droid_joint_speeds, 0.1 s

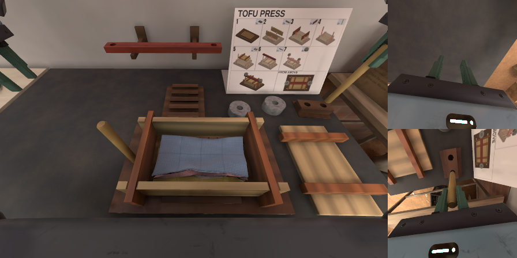R joints 142 49 -88 50 89 -109 -89, 607 -510 208, -2 1 -100, 100 -1 -2, 19. L joints 142 64 -83 93 99 -112 -60, 509 416 213, -1 -1 -100, -100 2 1, 40. Torso joints 267. Base. Head 0 55. Camera 228 0 406, 57 0 -82, 0 -100 0

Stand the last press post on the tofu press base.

[0.04, 0.08, 0.05, 0.27, 0.04, -0.08, 0.20, 1.00, 0.00, 0.00, 0.00, 0.00, 0.00, 0.00, 0.00, 0.63, 0.000, 0.000, 0.000, 0.00, 0.00, 0.00]
